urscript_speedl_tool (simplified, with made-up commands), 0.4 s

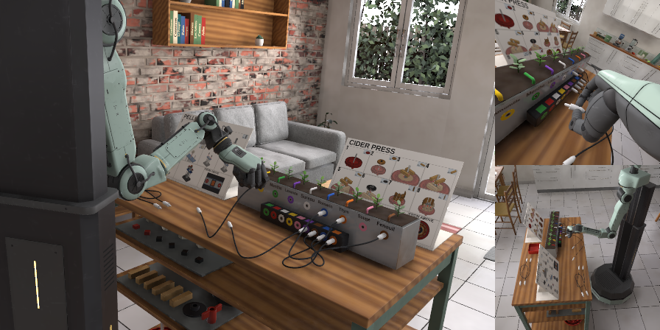R 48 482 1394, 25 96 14, 83 -13 -55, 0, tips 23 42 128, 25 66 131, 8 54 75, -14 52 67. Base. Camera 1468, 2 28 96, 100 -5 0

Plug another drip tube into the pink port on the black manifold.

speedl(in_tool([-0.088, 0.182, -0.097, -0.13, -0.21, 0.02]), a=5)
rq_move(255)
set_thumb([0.000, 0.000, 0.000])
set_index([0.000, 0.000, 0.000])
set_middle([0.000, 0.000, 0.000])
set_ring([0.000, 0.000, 0.000])
set_base([0.000, 0.000, 0.000])
